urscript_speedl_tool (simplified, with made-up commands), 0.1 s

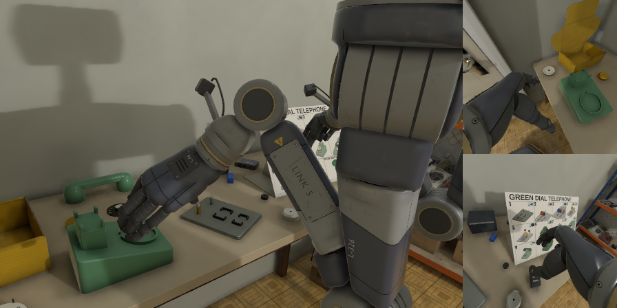R 235 279 886, -36 91 22, 22 -15 96, 53, tips 15 13 124, 24 78 125, 6 83 125, -10 40 67, -21 39 60. L -101 265 452, -21 88 41, 83 -6 56, 96, tips 15 12 123, 21 -106 124, 4 -106 125, -13 -107 122, -28 -104 102. Base. Camera 489, 2 34 94, 100 -5 0

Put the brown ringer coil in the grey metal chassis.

right: speedl(in_tool([-0.084, 0.047, 0.061, -0.26, -0.24, 0.58]), a=5)
right: rq_move(128)
right: set_thumb([0.000, 0.022, 0.001])
right: set_index([0.000, -0.013, 0.001])
right: set_middle([0.000, 0.000, 0.000])
right: set_ring([0.000, 0.000, 0.000])
right: set_little([0.000, 0.000, 0.000])
left: speedl(in_tool([0.000, 0.000, 0.000, 0.00, 0.00, 0.00]), a=5)
left: rq_move(0)
left: set_thumb([0.000, 0.000, 0.000])
left: set_index([0.000, 0.000, 0.000])
left: set_middle([0.000, 0.000, 0.000])
left: set_ring([0.000, 0.000, 0.000])
left: set_little([0.000, 0.000, 0.000])
set_base([0.000, 0.000, 0.00])
